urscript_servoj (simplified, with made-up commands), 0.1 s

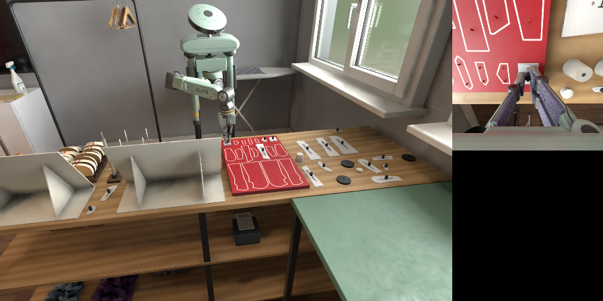R joints 47 108 -92 103 -73 84 54, 719 46 45, 0 -1 -100, 2 -100 1, 9. Torso joints 553. Base. Camera 1950 -54 666, -87 6 -49, 9 100 -4
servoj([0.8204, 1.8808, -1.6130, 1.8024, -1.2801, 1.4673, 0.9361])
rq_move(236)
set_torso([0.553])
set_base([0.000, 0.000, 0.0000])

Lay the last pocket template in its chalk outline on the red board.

servoj([0.8203, 1.8800, -1.6143, 1.8033, -1.2816, 1.4661, 0.9369])
rq_move(210)
